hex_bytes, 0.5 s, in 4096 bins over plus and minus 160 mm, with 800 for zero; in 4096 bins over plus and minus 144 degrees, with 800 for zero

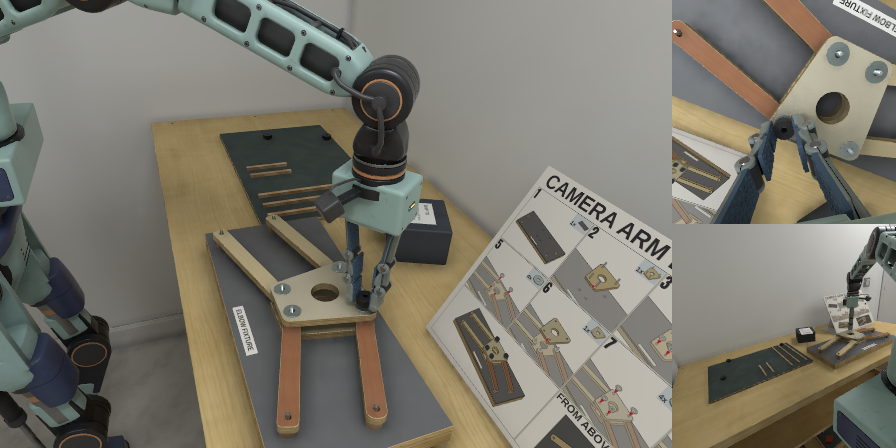R 63 438 525, 0 100 1, -86 0 51, 22. Base. Camera 541, 3 53 85, 100 -5 0

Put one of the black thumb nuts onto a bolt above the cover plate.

8018017F37FC804B31E46800800800
